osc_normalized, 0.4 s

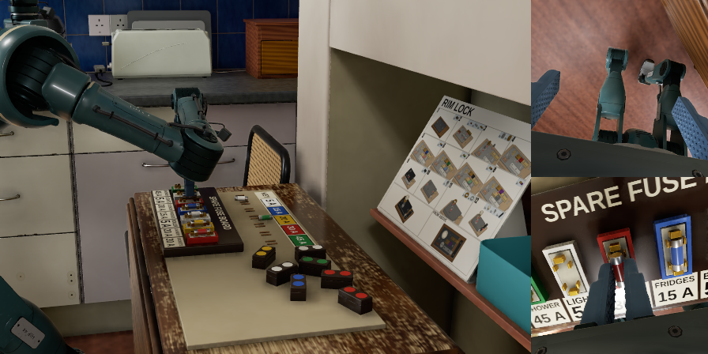R 444 -220 819, 0 0 -100, -66 -75 0, 10. L 311 167 1076, 0 0 -100, 0 -100 0, 110. Base. Camera -702 -1288 1294, 77 57 -27, 60 -80 1

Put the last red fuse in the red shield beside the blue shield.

[0.002, -0.001, -0.030, 0.000, 0.000, 0.000, 0.86, 0.000, 0.000, 0.000, 0.000, 0.000, 0.000, -1.00, 0.000, 0.000, 0.000]
